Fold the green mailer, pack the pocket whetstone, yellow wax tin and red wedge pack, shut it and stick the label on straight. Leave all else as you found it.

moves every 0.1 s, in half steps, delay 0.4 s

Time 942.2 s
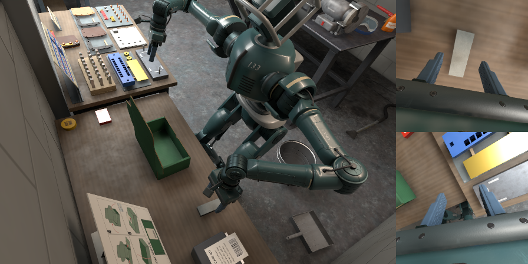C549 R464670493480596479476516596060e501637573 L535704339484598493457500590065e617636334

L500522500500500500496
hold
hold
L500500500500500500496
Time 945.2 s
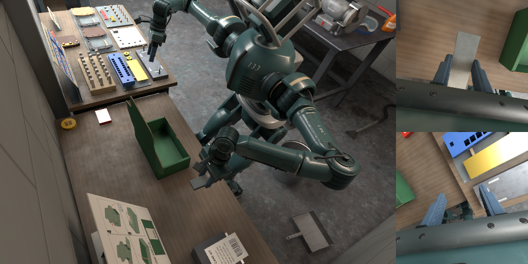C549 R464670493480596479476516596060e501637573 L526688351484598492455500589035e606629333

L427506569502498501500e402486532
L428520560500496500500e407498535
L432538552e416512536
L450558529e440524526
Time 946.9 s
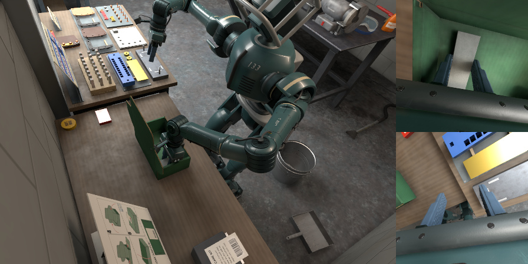C549 R464670493480596479476516596060e501637573 L491714382485598491450500587035e557635345

L500496500
L500474500
L502448501
L507426504
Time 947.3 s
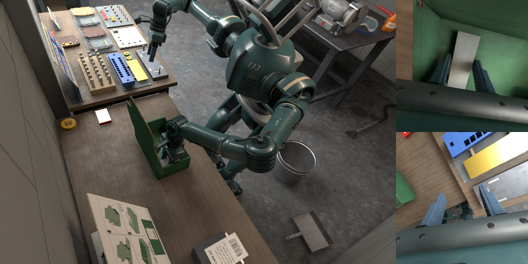C549 R464670493480596479476516596060e501637573 L491714382485598491450500587041e557635345

L515414506
L531412497e536450488
L548416483
L566436463
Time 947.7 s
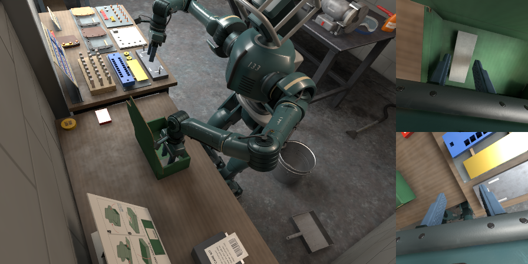C549 R464670493480596479476516596060e501637573 L491708382485598491450500587041e558632345

L577456449
L580468442
L581472440500498500505
L580472442503492504500
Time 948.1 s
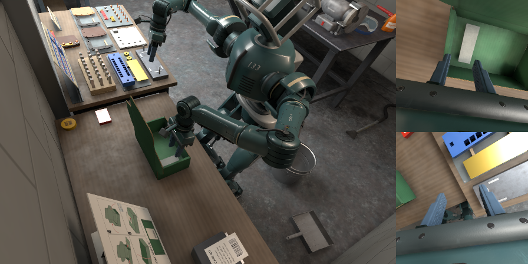C549 R464670493480596479476516596060e501637573 L500688380485598491450500587041e566623342

L580468442505486507512
L580468442506482510500
L579468443507478513507
L578466445507476513500
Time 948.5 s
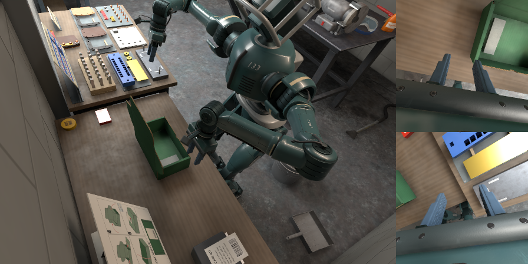C549 R464670493480596479476516596060e501637573 L517681368484598492449499586045e588622335

L575468448508478511500
L546482466505486507500
hold
hold
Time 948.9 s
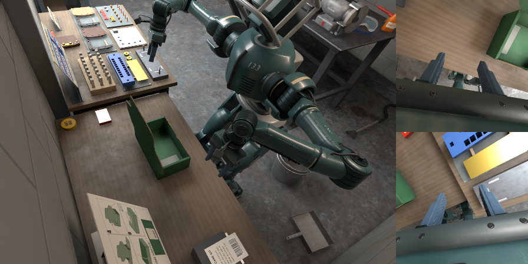C549 R464670493480596479476516596060e501637573 L532675357477597494440491579060e615629334

L497500501
B500500501
B504500511
B511499528
